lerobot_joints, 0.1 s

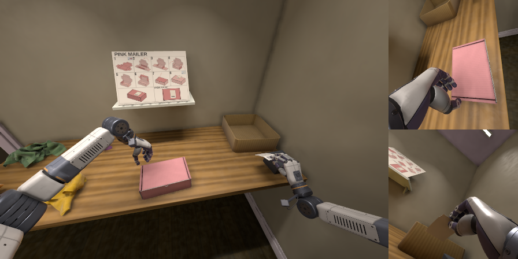R joints -5 77 -38 92 81 65 -9, 526 -490 978, 97 5 -24, 24 2 97, 0, tips 15 42 124, 21 53 125, 3 53 125, -12 50 121, -27 49 109. L joints 67 32 -58 79 72 -83 -14, 620 156 983, -15 20 -97, -57 78 25, 30, tips 15 -24 124, 21 -69 125, 4 -69 125, -12 -70 122, -28 -72 109. Torso joints 729. Base. Camera 138 -16 1461, 82 -14 -55, -17 -98 0
{"right_j1.pos": -5.2, "right_j2.pos": 76.8, "right_j3.pos": -37.7, "right_j4.pos": 92.4, "right_j5.pos": 81.5, "right_j6.pos": 64.8, "right_j7.pos": -9.4, "right_grip.pos": 0, "right_thumb_x.pos": 15.0, "right_thumb_y.pos": 42.5, "right_thumb_z.pos": 123.7, "right_index_x.pos": 21.5, "right_index_y.pos": 53.0, "right_index_z.pos": 125.1, "right_middle_x.pos": 3.5, "right_middle_y.pos": 53.2, "right_middle_z.pos": 125.0, "right_ring_x.pos": -11.5, "right_ring_y.pos": 49.7, "right_ring_z.pos": 120.6, "right_little_x.pos": -26.9, "right_little_y.pos": 49.1, "right_little_z.pos": 109.5, "left_j1.pos": 67.2, "left_j2.pos": 31.7, "left_j3.pos": -57.6, "left_j4.pos": 79.5, "left_j5.pos": 72.3, "left_j6.pos": -83.3, "left_j7.pos": -14.3, "left_grip.pos": 31, "left_thumb_x.pos": 15.3, "left_thumb_y.pos": -24.2, "left_thumb_z.pos": 124.3, "left_index_x.pos": 20.7, "left_index_y.pos": -68.9, "left_index_z.pos": 125.2, "left_middle_x.pos": 3.6, "left_middle_y.pos": -69.1, "left_middle_z.pos": 124.8, "left_ring_x.pos": -12.3, "left_ring_y.pos": -69.8, "left_ring_z.pos": 121.8, "left_little_x.pos": -27.8, "left_little_y.pos": -71.8, "left_little_z.pos": 109.0, "t1.pos": 729.4, "forward.pos": 0.0, "left.pos": 0.0, "turn_left.pos": 0.0}

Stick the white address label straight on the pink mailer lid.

{"right_j1.pos": -2.2, "right_j2.pos": 73.9, "right_j3.pos": -40.2, "right_j4.pos": 99.3, "right_j5.pos": 83.5, "right_j6.pos": 62.6, "right_j7.pos": -18.9, "right_grip.pos": 0, "right_thumb_x.pos": 15.9, "right_thumb_y.pos": 56.8, "right_thumb_z.pos": 118.0, "right_index_x.pos": 20.1, "right_index_y.pos": 44.2, "right_index_z.pos": 121.4, "right_middle_x.pos": 3.9, "right_middle_y.pos": 48.6, "right_middle_z.pos": 122.9, "right_ring_x.pos": -11.5, "right_ring_y.pos": 49.8, "right_ring_z.pos": 120.6, "right_little_x.pos": -26.8, "right_little_y.pos": 49.1, "right_little_z.pos": 109.5, "left_j1.pos": 67.2, "left_j2.pos": 31.7, "left_j3.pos": -57.6, "left_j4.pos": 79.5, "left_j5.pos": 72.3, "left_j6.pos": -83.3, "left_j7.pos": -14.3, "left_grip.pos": 31, "left_thumb_x.pos": 14.9, "left_thumb_y.pos": -23.8, "left_thumb_z.pos": 123.8, "left_index_x.pos": 20.6, "left_index_y.pos": -69.1, "left_index_z.pos": 125.2, "left_middle_x.pos": 3.7, "left_middle_y.pos": -69.2, "left_middle_z.pos": 124.8, "left_ring_x.pos": -12.4, "left_ring_y.pos": -69.8, "left_ring_z.pos": 121.8, "left_little_x.pos": -27.8, "left_little_y.pos": -72.3, "left_little_z.pos": 109.5, "t1.pos": 728.9, "forward.pos": 0.0, "left.pos": -0.2, "turn_left.pos": 0.0}
